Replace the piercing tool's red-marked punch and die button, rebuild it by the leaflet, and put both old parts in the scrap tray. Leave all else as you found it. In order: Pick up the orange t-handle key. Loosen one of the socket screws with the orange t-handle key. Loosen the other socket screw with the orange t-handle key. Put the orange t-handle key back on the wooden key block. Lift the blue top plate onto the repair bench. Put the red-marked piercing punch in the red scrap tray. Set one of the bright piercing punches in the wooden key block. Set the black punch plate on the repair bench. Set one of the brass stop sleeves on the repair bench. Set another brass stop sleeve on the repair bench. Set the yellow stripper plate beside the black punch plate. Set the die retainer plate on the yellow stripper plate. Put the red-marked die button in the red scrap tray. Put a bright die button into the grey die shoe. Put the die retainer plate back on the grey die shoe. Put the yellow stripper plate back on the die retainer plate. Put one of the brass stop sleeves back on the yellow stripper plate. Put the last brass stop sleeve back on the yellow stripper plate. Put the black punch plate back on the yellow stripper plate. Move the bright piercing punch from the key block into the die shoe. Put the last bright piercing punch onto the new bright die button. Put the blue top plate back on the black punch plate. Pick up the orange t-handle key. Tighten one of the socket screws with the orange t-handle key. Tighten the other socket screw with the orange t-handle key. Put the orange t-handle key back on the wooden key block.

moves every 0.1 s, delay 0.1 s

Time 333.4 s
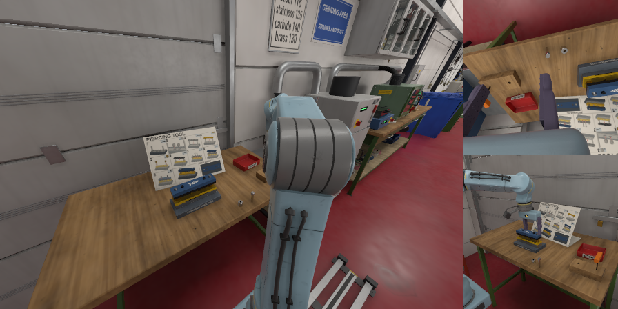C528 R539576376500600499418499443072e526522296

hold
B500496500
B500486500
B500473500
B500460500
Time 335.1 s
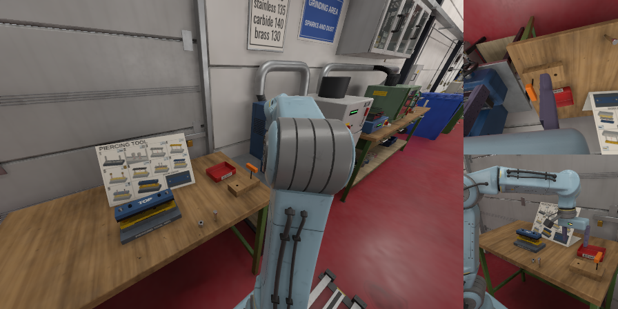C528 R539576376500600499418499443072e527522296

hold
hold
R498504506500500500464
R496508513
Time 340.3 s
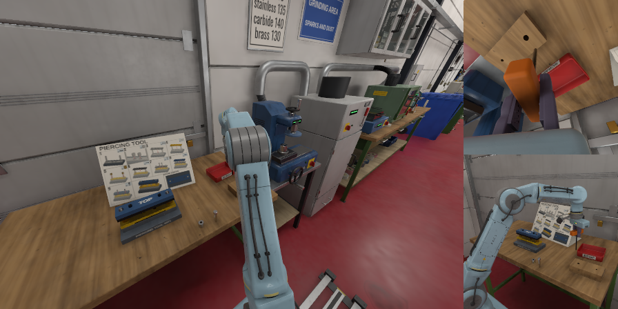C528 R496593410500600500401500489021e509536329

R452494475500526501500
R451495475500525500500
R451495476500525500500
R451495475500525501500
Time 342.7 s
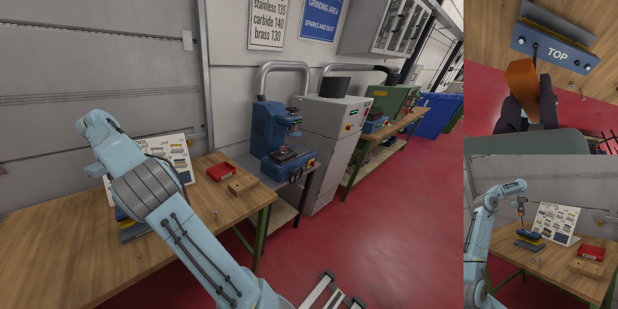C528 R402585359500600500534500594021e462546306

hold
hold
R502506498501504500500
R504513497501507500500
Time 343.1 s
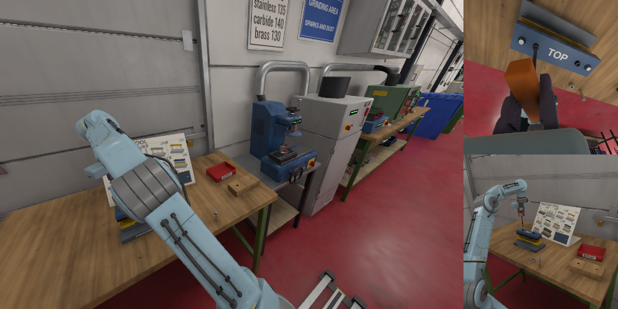C528 R402586359500600500534500594021e462546306

R503515497500506501500
R502513499
R501507499500501500500
hold
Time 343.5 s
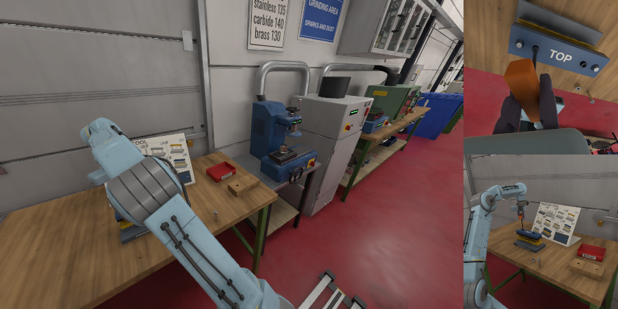C528 R403591358498600501541500591021e463544303

hold
hold
R500497501
R500490501
R500483500
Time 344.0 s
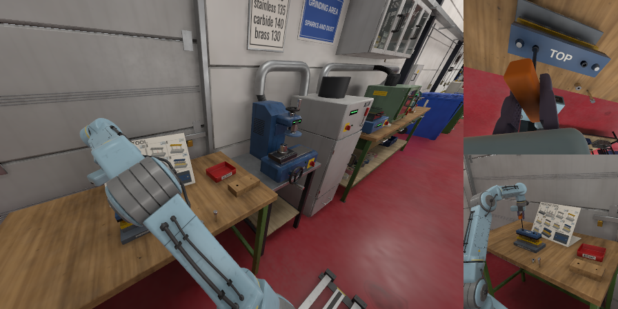C528 R403591358500600501542500591021e463544302

R500481499
hold
R500499500
R500504500
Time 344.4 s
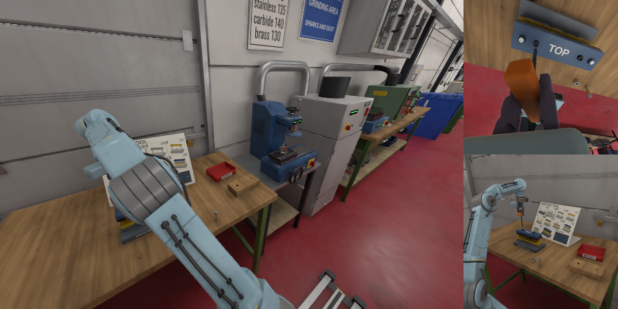C528 R403584358500600500542500591021e463544304

R500503500
hold
R500500500
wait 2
R501502500500506500500
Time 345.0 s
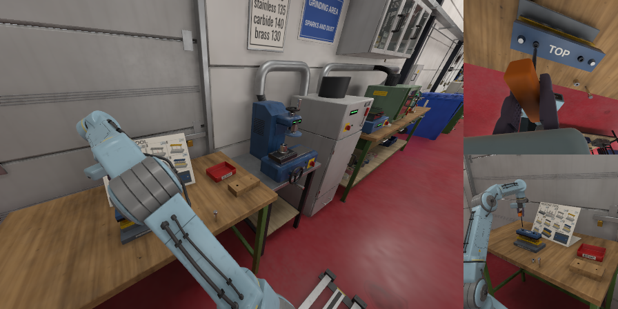C528 R403586358500600500542500591021e463544303

R501504499500514500500
R501505499499520500500
R502506499499524500500
R502506499500526500500
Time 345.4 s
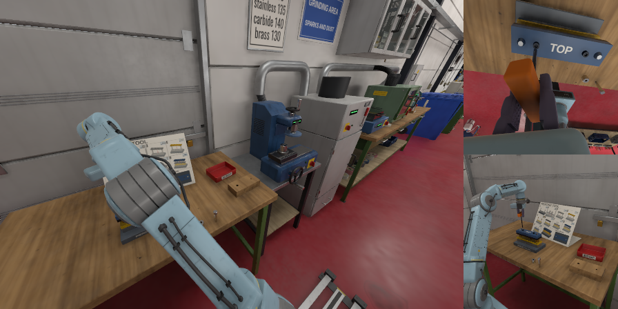C528 R403587358500600500558500582021e463544302

R501506498501524501500
R501508499500515500500
R501509500500506500500
R500507500
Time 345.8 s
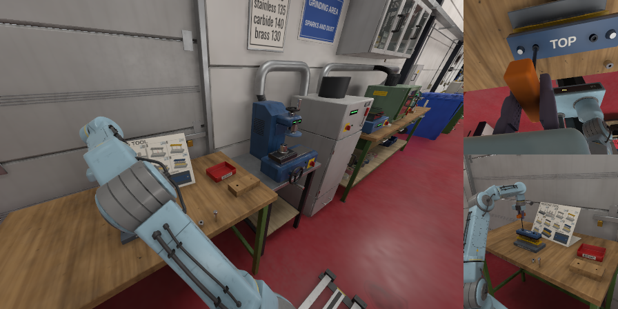C528 R404590357500600500581500559021e462545299

hold
hold
R500500501500489500500
R499500502500477500500
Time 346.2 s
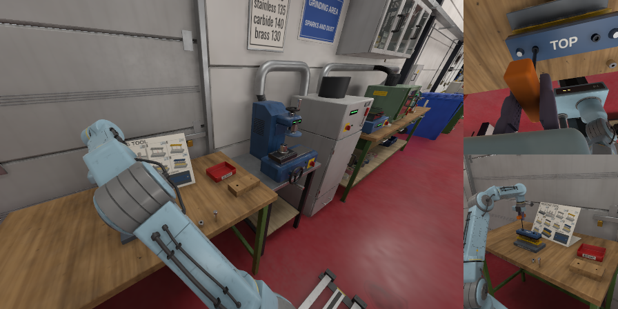C528 R404592357500600500582500558021e461544299

R497500502500463499500
R496500502500451499500
R496501502500446500500
R496501501500446500500
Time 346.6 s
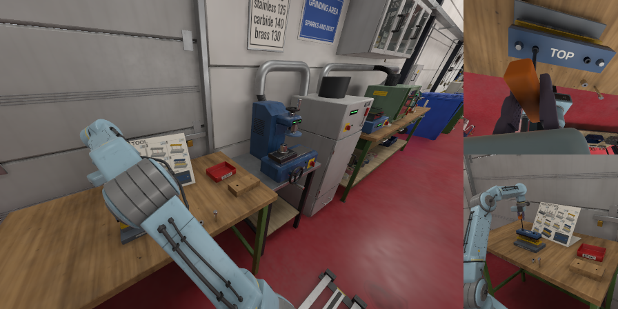C528 R403592358500600500542499591021e463544302

R495501500500446499500
R495501499500446499500
R496501498500446499500
R496501497500446499500
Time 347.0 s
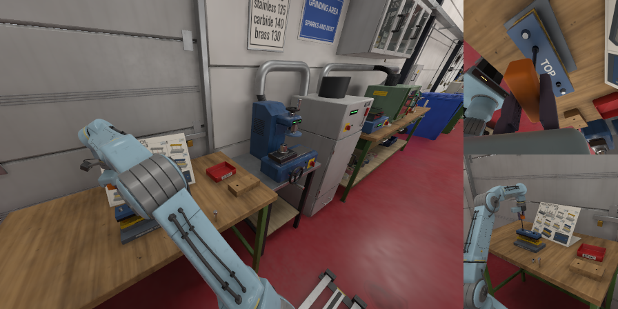C528 R401592358500600500462500592021e465545307

R497501497500446499500
R498501496500446499500
R499501496500446499500
R499501495500446499500
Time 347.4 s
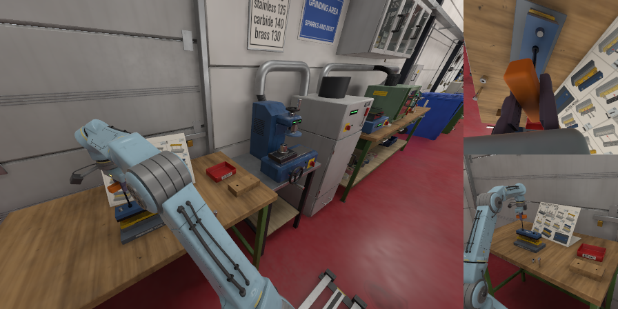C528 R399592356500600500406500534021e467544310

R500501495500446499500
R501501495500446499500
R503501496500446499500
R504501497500445499500
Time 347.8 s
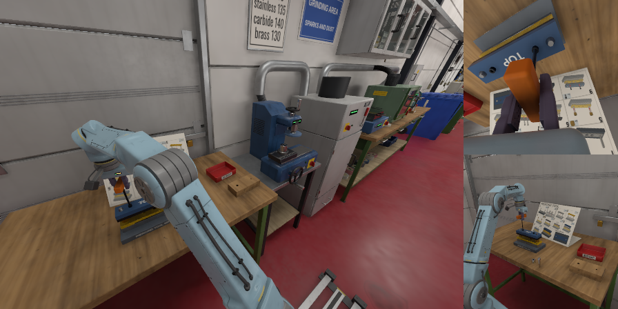C528 R399592354500600500410500455021e469543312

R504501497500447499500
R504501498500448499500
R505501499500447499500
R505501500500448499500
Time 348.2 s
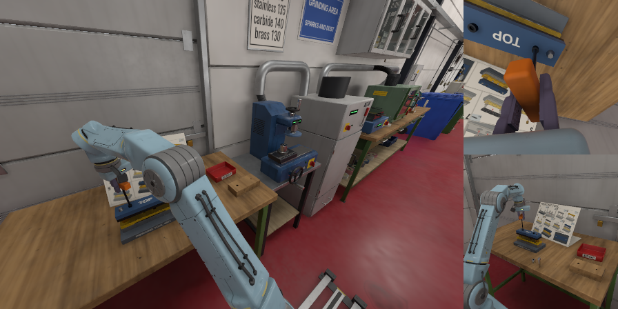C528 R401592353500600500472500404021e473542314

R505501501500449500500
R505501502501448500500
R504501503501449499500
R503501503501450499500
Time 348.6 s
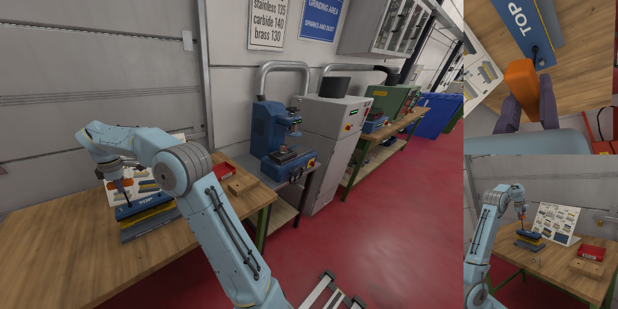C528 R403592353500600500548500412021e476541317

R503501504500452499500e507502511
R502501504500460500500e506503511
R501501503500472500500
R501501502500486500500
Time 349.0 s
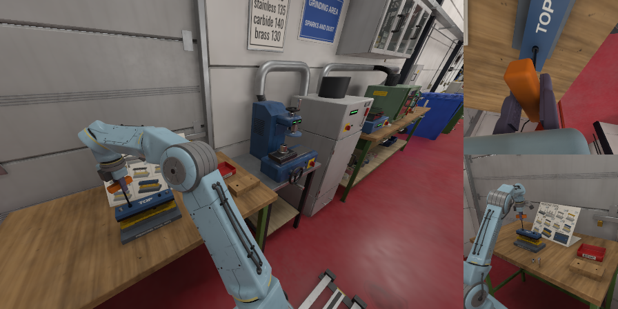C528 R404592354500600500591500458021e479542321

R500500501500500500500
R500497500500506500500
R500494499501506499500
R500493499501513500500
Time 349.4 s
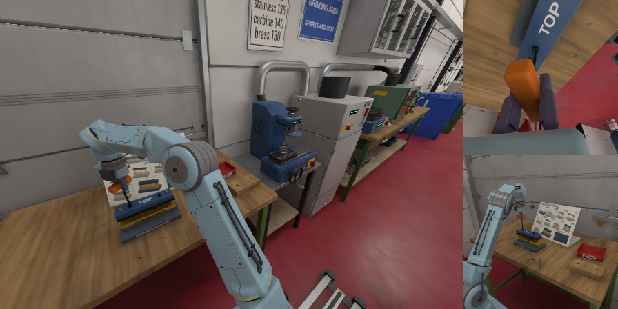C528 R404591355500600500596500472021e479542322

R499496499500524500500
R498499497499536500500
R497500496500546501500
R497499497500551501500
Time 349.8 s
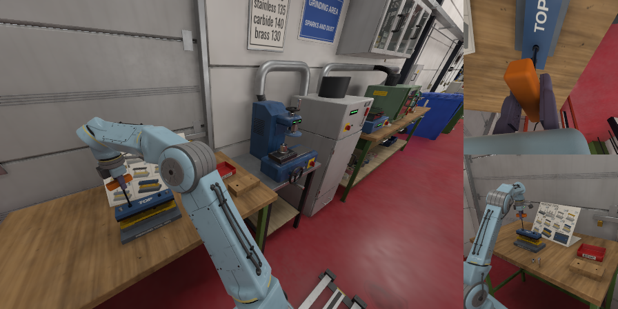C528 R404589354500600500585500448021e478542320

R496500498500551500500
R495500499500551500500
R495500499500552500500
R496499500500553501500
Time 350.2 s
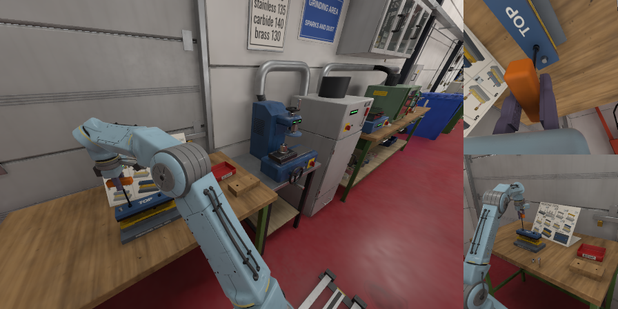C528 R402590353500600500516500401021e475542316

R496500501499551501500
R496500502499552500500
R496500503500553500500
R497500504500554500500
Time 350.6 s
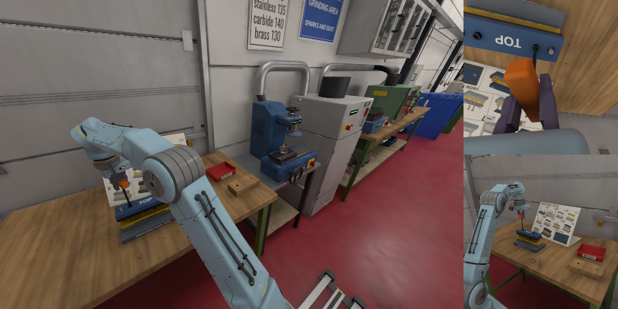C528 R400589354500600500441500420021e471543314

R498499504500554501500
R498500505499554501500
R500500504499554500500
R501500505500554500500
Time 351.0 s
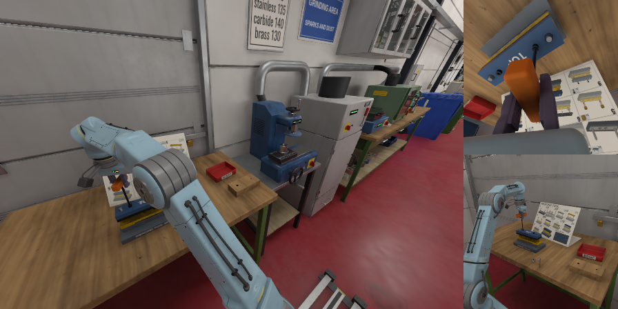C528 R399589355500600500401500489021e468544312

R502500504500555500500
R503500504500554501500
R503500504500555501500
R504500502499555501500
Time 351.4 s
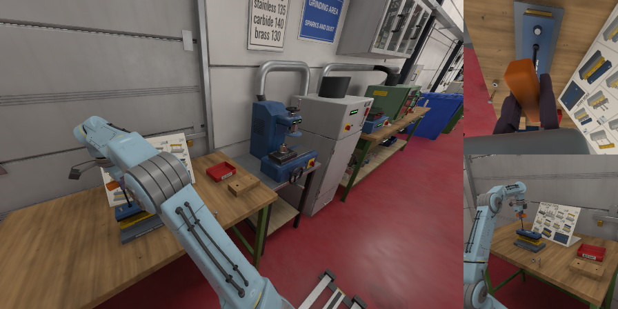C528 R400590357500600500425500566021e466545309

R504500501499554501500
R505499501500555500500
R505499500500555500500
R505500499500552501500
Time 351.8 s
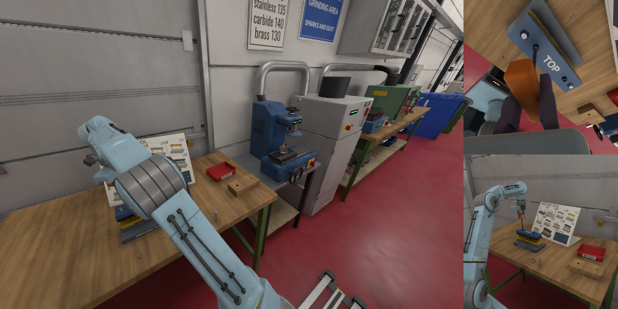C528 R402589358500600500498500600021e464545306

R504500498500546501500
R503500498500539500500
R502501499500526500500
R501502499500515500500
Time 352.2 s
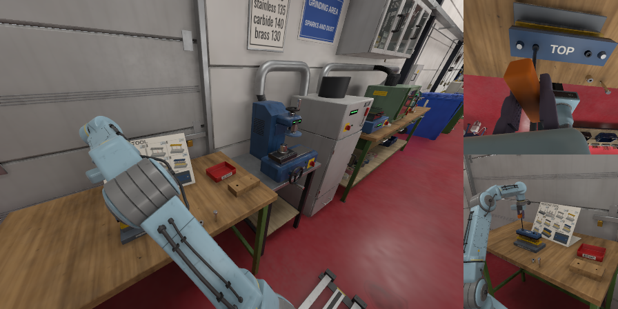C528 R403590358500600500563500577021e463544301

R501503499
R500505500500501500500
R500504500
R500503500
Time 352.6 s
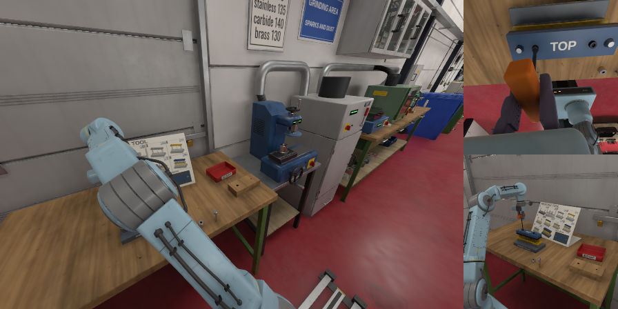C528 R404591357500600500573500568021e462544300

hold
hold
hold
R499500501500490500500
R499500502500477500500
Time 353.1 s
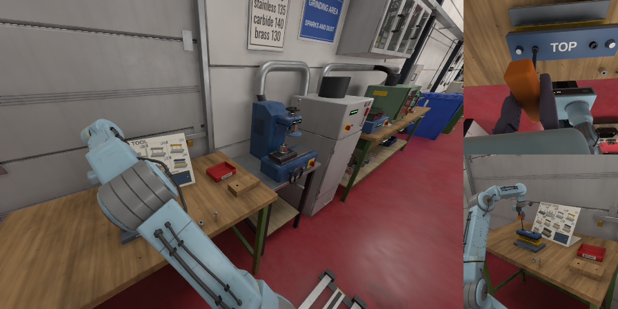C528 R404592357500600500573500568021e462544300

R497500502500464500500
R496500502500453499500
R496500501500448499500
R496501501500447500500
